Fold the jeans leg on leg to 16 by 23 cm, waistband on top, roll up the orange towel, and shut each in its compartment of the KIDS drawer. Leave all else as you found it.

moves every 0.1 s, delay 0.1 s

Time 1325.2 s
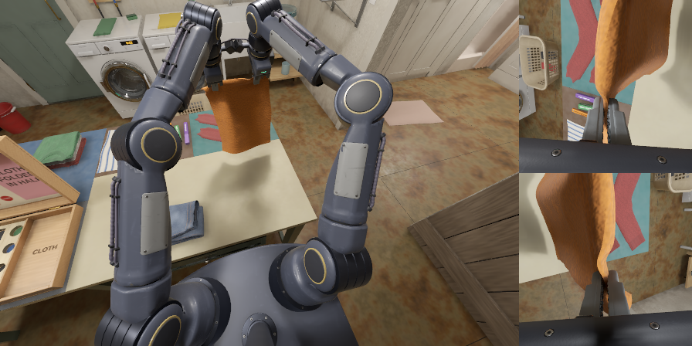C556 R495597417489591540475458587005e549561333 L460598408488591540525542413004e448568311 E484556

hold
hold
hold
hold
R498506504 L498505503
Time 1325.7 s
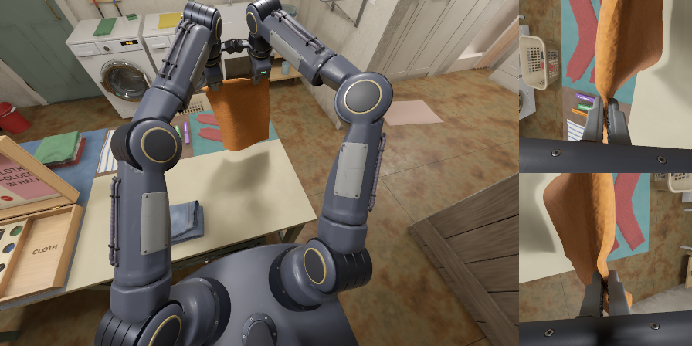C556 R495597417489591540475458587005e549561333 L460598408488591540525542413004e448568311 E484556

R497514509 L496513507500500500500
R497523509499499500500 L496522508499500499500
R499526503498500500500 L498526502498500499500
R502528490496500500500 L502529490496500499500
R505527478495500499500 L506527478495500499500
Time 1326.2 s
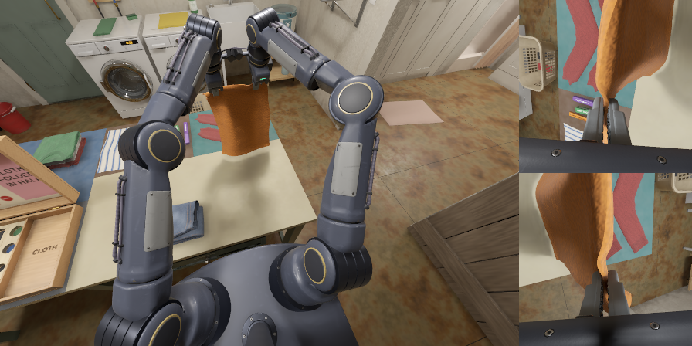C556 R494606421489591539474460588005e548565336 L459606410489592538526540412004e447572313 E484556

R507524473496500499500 L507524471496500498500
R507522471496500499500e518497494 L507522470497500498500
R508521470497500499500 L508521469497500499500e484486487
R508519470498500499500 L508519470497500500500e487488488
R508519470498499499500 L507519470498500499500
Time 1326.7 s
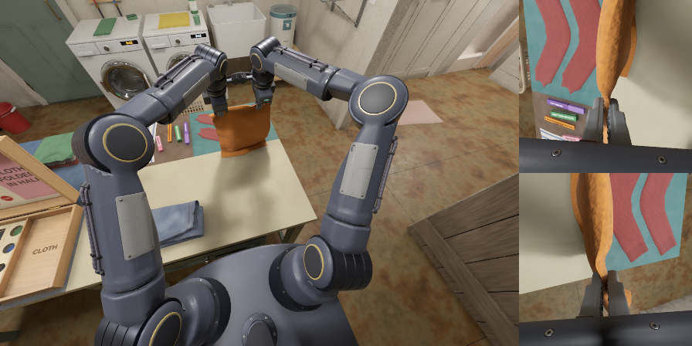C556 R498620408490594532474466590005e558562332 L463620397491594532526533409004e438562306 E484556

R508520469498499499500 L508520469498500499500
R508521471498500500500 L508521470498500499500
R507521473498500500500 L508521472498500499500
R507522473498500499500 L507522473498500499500
R507523472498500499500 L507523473498500500500
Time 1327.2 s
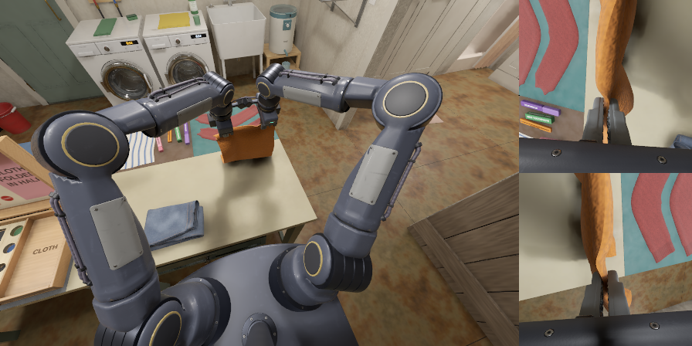C556 R502630395491595530473469591005e565558326 L466630384492595530527531409004e433555299 E484556

R507523473498500499500 L507523473498500500500
R508524473498500499500 L507523473498500499500
R508523474498500500500 L507523474498500499500
R507523474498500500500 L507524473498500499500
R507524474498500499500e505502499 L507524473498500500500
